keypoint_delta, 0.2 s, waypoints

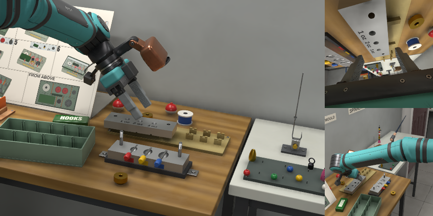R -22 507 1206, 61 78 -15, 24 0 97, 72. Camera 581, 2 39 92, 100 -6 0

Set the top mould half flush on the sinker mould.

R500508500
